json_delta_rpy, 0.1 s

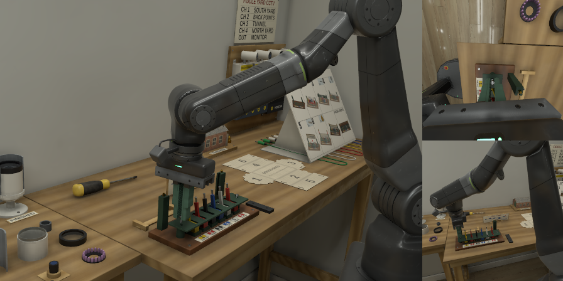R 482 257 68, 1 0 -100, 100 -10 0, 8. Base. Camera 104 1080 486, 36 -89 -28, -92 -39 8

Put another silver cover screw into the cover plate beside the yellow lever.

{"arm": {"position": {"x": 0.3, "y": -0.1, "z": -1.8}, "grip": 0.00}}
